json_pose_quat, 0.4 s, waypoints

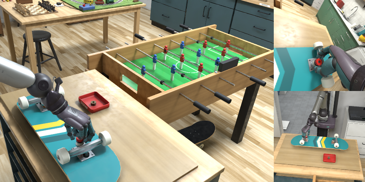R 498 -133 109, -2 1 -100, 80 -60 -2, 31, tips 15 24 124, 24 70 126, 7 70 126, -10 40 66, -21 40 59. Camera 196 -854 774, 51 69 -52, 82 -57 6
{"arm": {"position": [0.498, -0.133, 0.109], "rotation": [0.007, -0.896, -0.445, 0.005], "gripper": 0.031, "thumb": [0.015, 0.024, 0.124], "index": [0.024, 0.070, 0.126], "middle": [0.007, 0.070, 0.126], "ring": [-0.010, 0.040, 0.066], "little": [-0.021, 0.040, 0.059]}}

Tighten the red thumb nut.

{"arm": {"position": [0.498, -0.134, 0.110], "rotation": [0.003, -0.740, -0.673, 0.000], "index": [0.023, 0.071, 0.125], "middle": [0.007, 0.069, 0.125]}}
